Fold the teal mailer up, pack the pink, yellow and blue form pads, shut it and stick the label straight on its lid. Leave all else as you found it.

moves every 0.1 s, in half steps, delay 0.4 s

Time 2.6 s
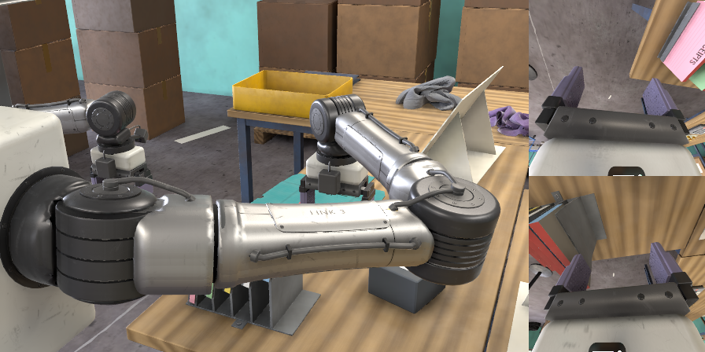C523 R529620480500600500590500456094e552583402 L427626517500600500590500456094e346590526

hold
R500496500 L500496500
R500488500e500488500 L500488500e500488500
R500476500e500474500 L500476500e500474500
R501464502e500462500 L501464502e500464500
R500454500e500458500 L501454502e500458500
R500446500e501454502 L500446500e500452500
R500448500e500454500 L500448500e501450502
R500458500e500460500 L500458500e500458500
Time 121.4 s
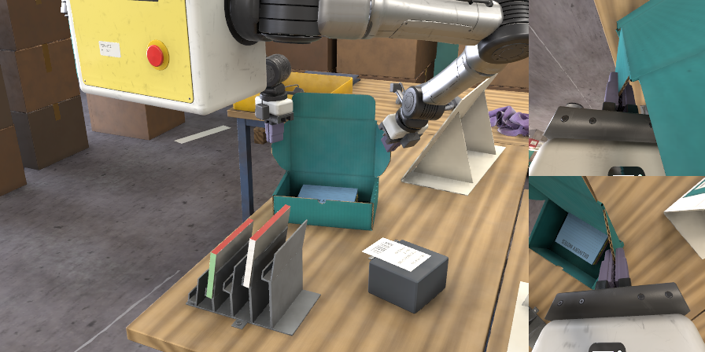C523 R573629594473575560591500541002e602544504 L504630611500600499562499422002e432554637

R480506492507536500500 L512502482506464498500
R475510488512546499500 L517506479511454495500
R470512484517556500500 L519508475516444492500e527520486
R467516484526560502500 L520512469521440488500e534526482
R469520483530556501500 L520516469524444486500e535536476
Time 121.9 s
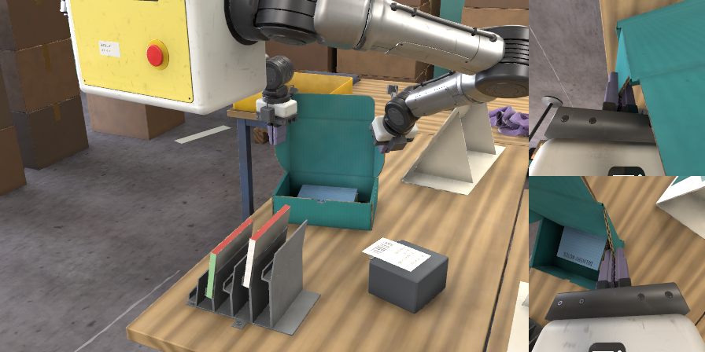C523 R570630592489574567598499517002e601557494 L505631607500600502580501440002e434556636

R480526477536534500500 L510522469531466486500e534536475
R489530473540512495500 L499526470537488487500e535528476
R496534469539500490500e454548439 L494530470539502490500
R497536471538498489500e450546444 L493532476540504492500
R498536475537494487500e446544452 L493532478540506495500
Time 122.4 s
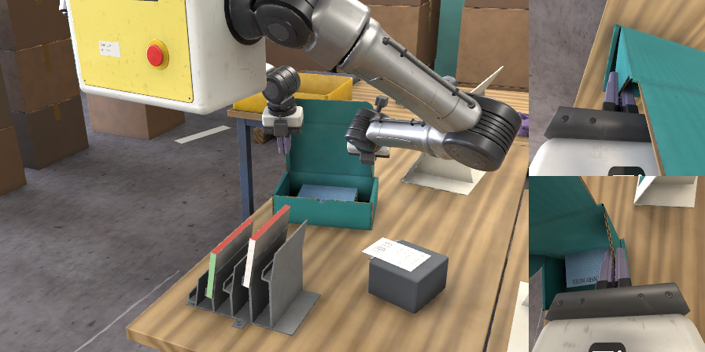C523 R562633588525557578595502469002e589583482 L510634601505597522599498485002e441563632

R500536478534494486500e449538464 L492530481537508497500
R502532482528494488500 L493526486530508499500
R503526486519494489500 L494520492524508500500
R502516492510496493500 L498510497513504501500
hold
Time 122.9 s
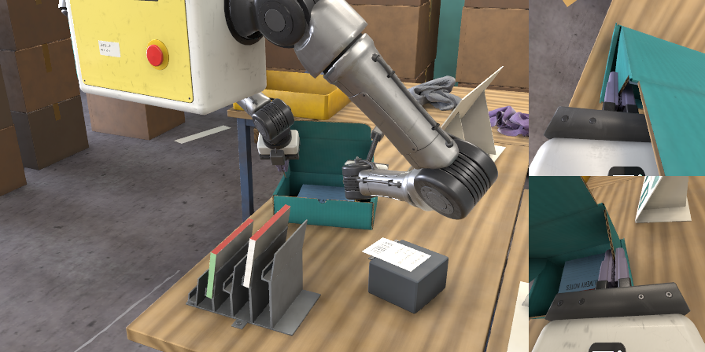C523 R561641581527522594596504472002e575597468 L508642594513582555598496483002e451571625

L500500500
hold
L500498500500500500540
L500498500500500500540
L500498500501500502540
L500500500501500502540
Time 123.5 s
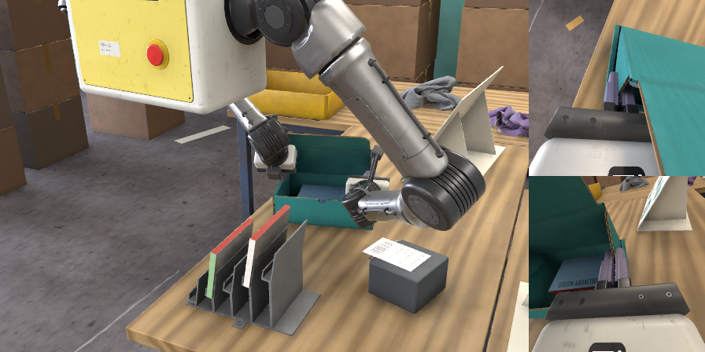C523 R561645579524508597597501476002e570601466 L507646592516573566598498478002e455575620

L500500500500500500540
L497500499500500500540
L497500499500500500539
hold
hold
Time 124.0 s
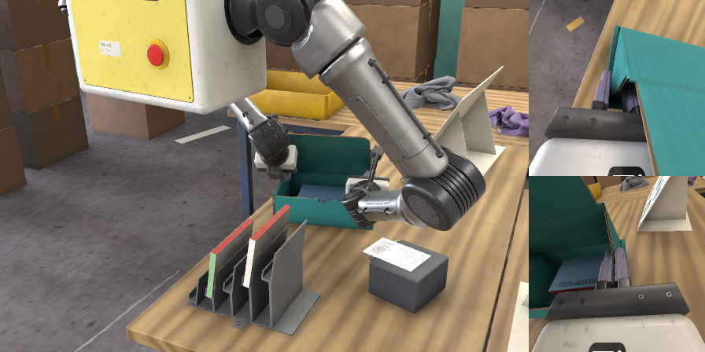C523 R561645579524508597597501476002e570601466 L508646592516573567598499478026e456575619

hold
hold
hold
L498498497
L497488488
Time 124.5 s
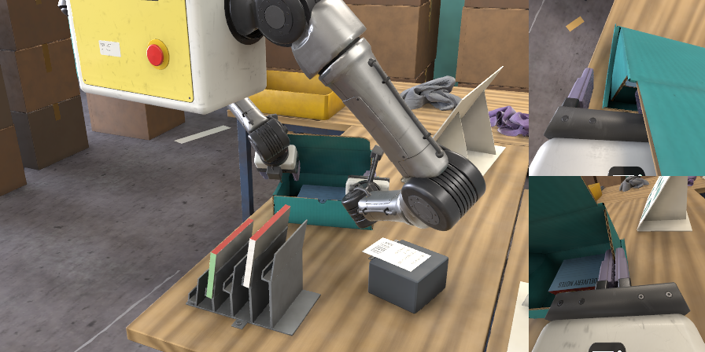C523 R561645579524508597597501476002e570601466 L508646592516573566598499478070e455575620

L494476477
L492462464
L482452459497504502500e509488503
L450452476488520511500e479464534
L423456501476536519500e442440561
L422458524475544524500e428422571
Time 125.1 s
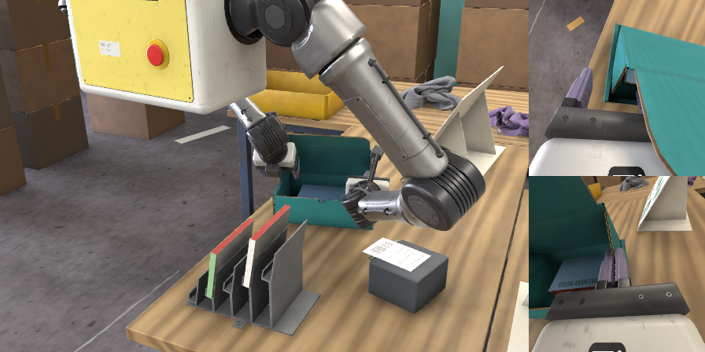C523 R561645579524508597597501476002e570601466 L507642589516573566598499478070e456575619

R500504500 L443456534479548526500e431408566
L470454542482550527500e444400553
L494452548486552526500e459390543
L518450544488552525500
L535448534490554524500
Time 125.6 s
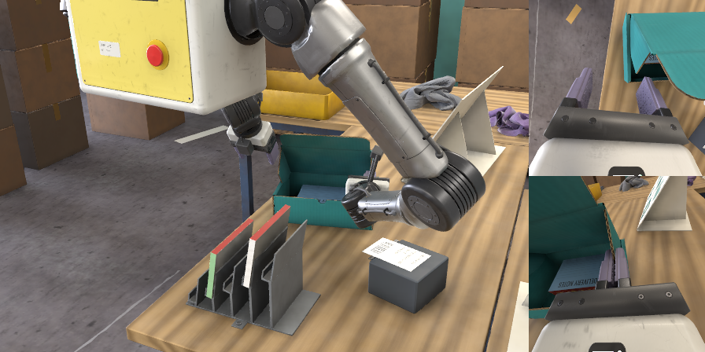C523 R561645579524508597597501476002e570601466 L492630588520584550588507453070e448564629

L552448523489554522500
L560452510487554521500
L569456494487554521500
L574464484486554522500e560442478
L580476475485554520500
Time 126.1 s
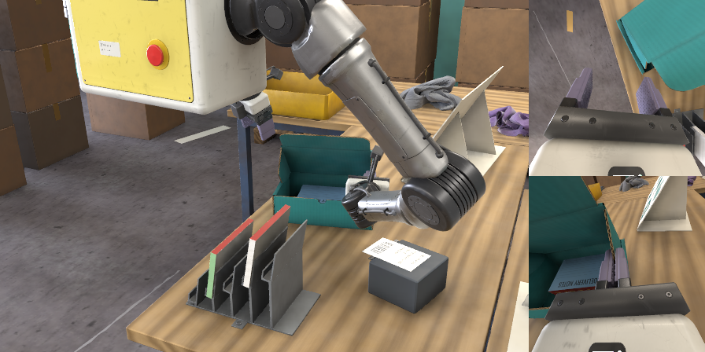C523 R561645579524508597597501476002e570601466 L495617598519594530553516417070e439537639

L581488469485552520500
L581506462486552522500
L575520464486550519500
L546540476491530511500
L513552491
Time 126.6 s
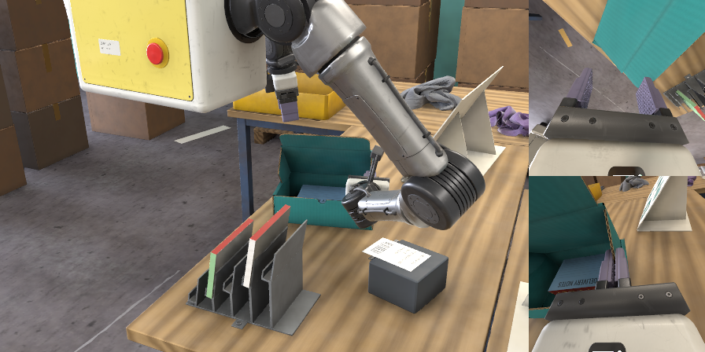C523 R561645579524508597597501476002e570601466 L515608595510599510505509401070e452521635

L495552493500502500500
L495542489e512522492
L494536485
L494534485
L494538487
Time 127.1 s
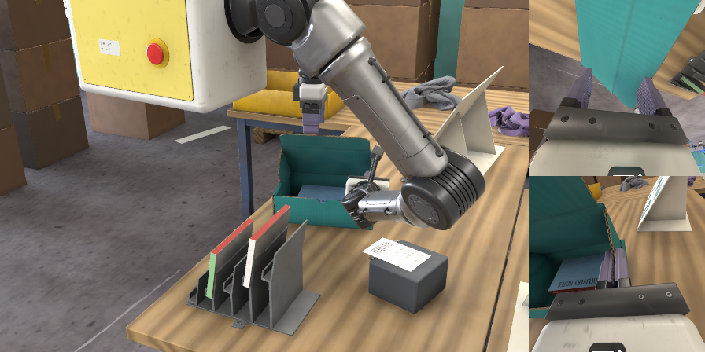C523 R561645579524508597597501476002e570601466 L527616589500600500477500403070e467529627

L494542492
L497542495
L497540499503500501500
L498538508507500500500
L500536514509500499500
